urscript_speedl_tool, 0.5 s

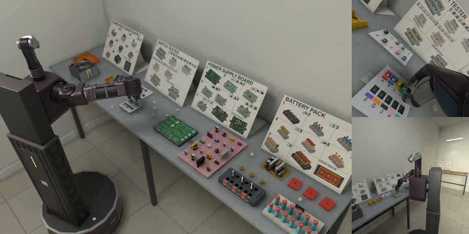R -330 1158 1580, -8 99 -7, 74 11 66, 11, tips 12 22 104, 13 56 105, 6 37 62, -9 34 55, -18 33 50. Base. Camera 1210, -4 64 77, 100 6 0

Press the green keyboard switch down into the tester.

speedl(in_tool([0.000, -0.004, 0.001, 0.02, 0.00, 0.00]), a=5)
rq_move(219)
set_thumb([0.000, 0.000, 0.000])
set_index([0.000, 0.000, 0.000])
set_middle([0.000, 0.000, 0.000])
set_ring([0.000, 0.000, 0.000])
set_little([0.000, 0.000, 0.000])
set_base([0.000, 0.000, 0.000])
